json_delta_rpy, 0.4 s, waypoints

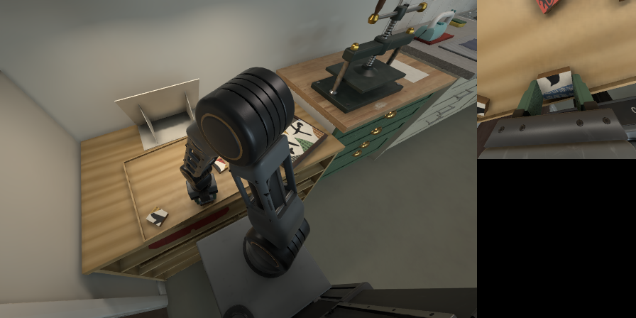R 320 110 27, 0 0 -100, -15 -99 0, 52. Base. Head -27 54. Camera 5 133 666, 52 -27 -81, -46 -89 0

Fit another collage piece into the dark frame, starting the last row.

{"arm": {"position": {"x": 7.6, "y": -19.0, "z": 33.9}, "rotation": {"roll": 0.0, "pitch": -0.1, "yaw": 4.0}, "grip": 0.52}}
